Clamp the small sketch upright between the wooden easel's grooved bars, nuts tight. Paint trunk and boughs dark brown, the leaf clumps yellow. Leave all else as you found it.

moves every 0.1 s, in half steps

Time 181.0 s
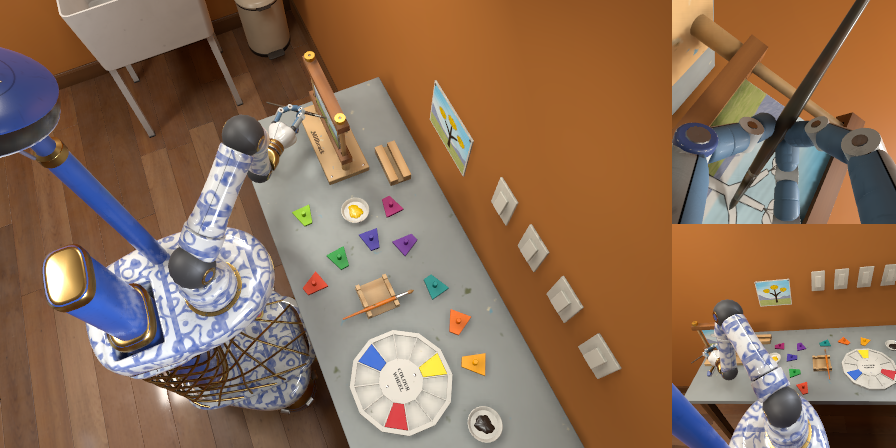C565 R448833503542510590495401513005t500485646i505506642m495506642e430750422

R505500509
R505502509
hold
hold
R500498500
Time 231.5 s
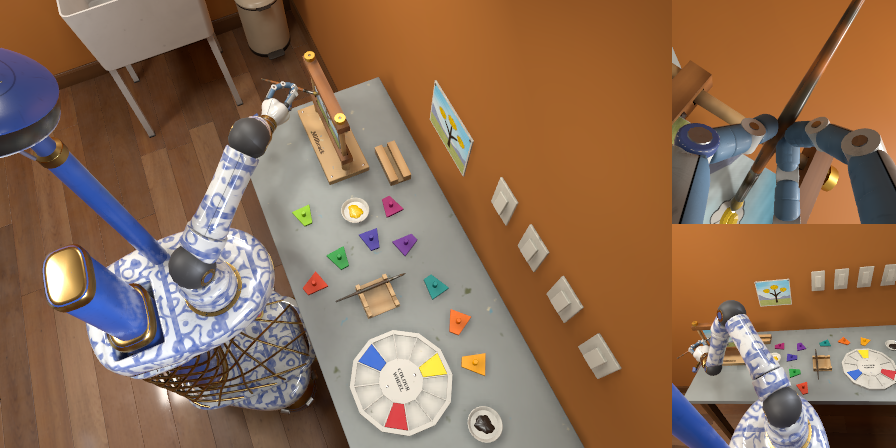C565 R443826519542509590496401512004t500487645i505507643m495506642e433752421

R501490498
R501490492
R503488488e507492490
R506490487
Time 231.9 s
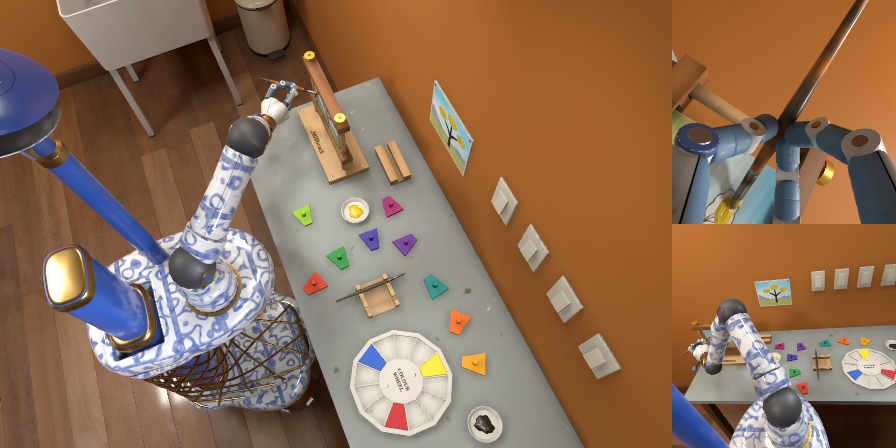C565 R443824518542509590496401512004t500487645i505507643m495506642e433750420

R507496485
R507502485
R507504485
R506504487
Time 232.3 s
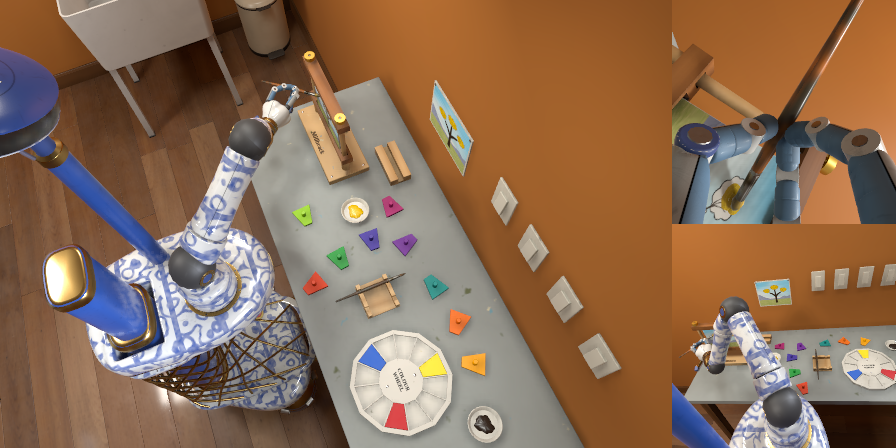C565 R444824515542510590496401513004t500487645i505507643m495507642e434749418

R504508491
R502514495
R500516500
R498516505
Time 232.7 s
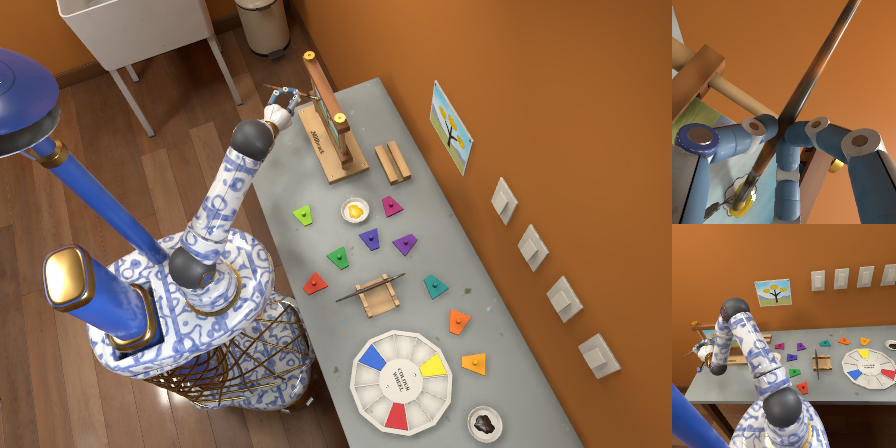C565 R445827514542510590496401513004t500487645i505507643m495507642e435751419

R495512511
R496506514
R495502515
R493500515
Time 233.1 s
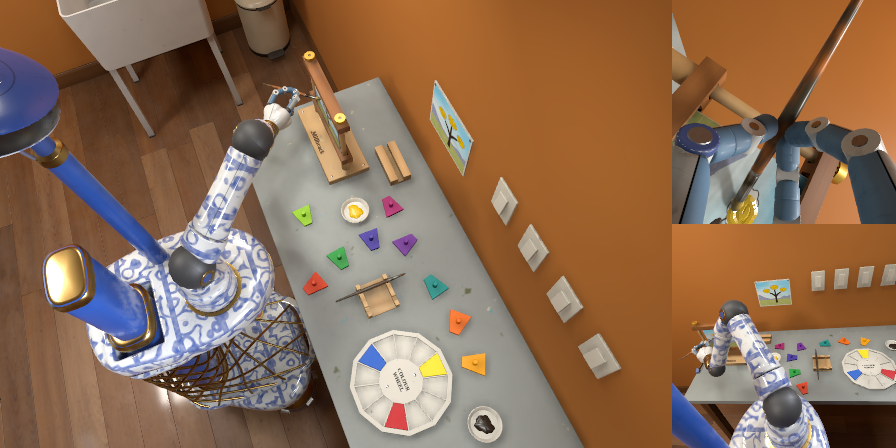C565 R444828517542509590496401512004t500487645i505507643m495507642e435754421

R493496516
R494492519
R494490517
R494488513
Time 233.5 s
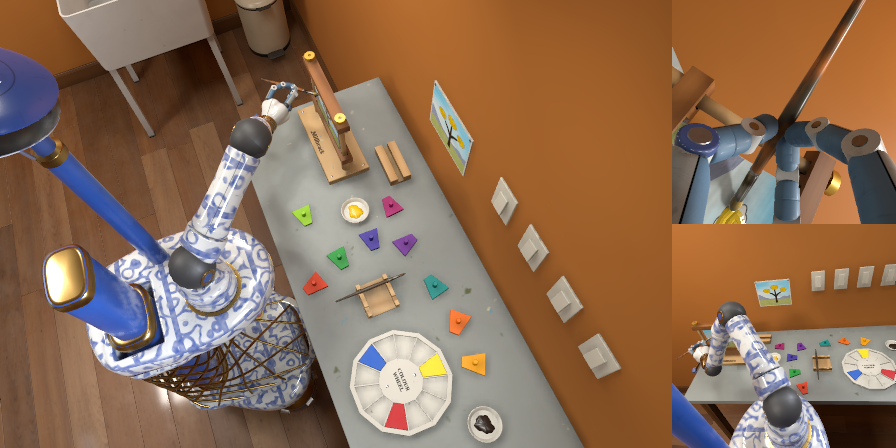C565 R442827520542509590496401512004t500487645i505507643m495506642e433754422

R496486509
R498486504
R502490496
R503494493
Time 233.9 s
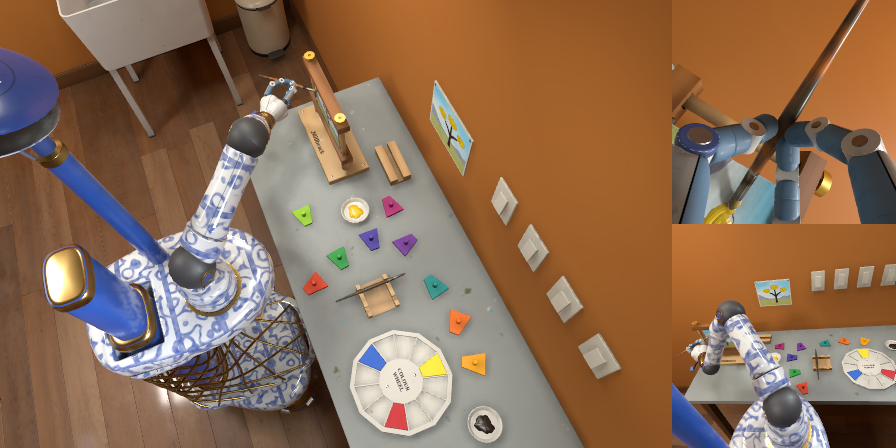C565 R442825521542510590496401512004t500487645i505507643m495506642e432752421

R505494489
R504492486
R498492479
R491496472
